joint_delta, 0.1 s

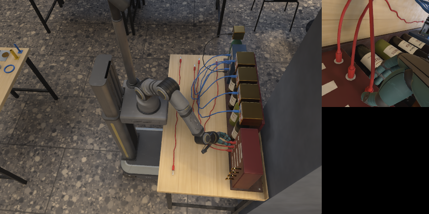R joints 43 38 3 103 -105 -47 -42, 528 -215 186, 87 -22 -45, 0 90 -43, 25, tips 13 20 104, 18 58 105, 4 58 105. Torso joints 577. Base. Camera 270 -794 1476, -9 52 -85, 100 8 -5

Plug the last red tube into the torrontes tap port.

R501485497510495495505499t500500500i500500500m500500500 B500500500
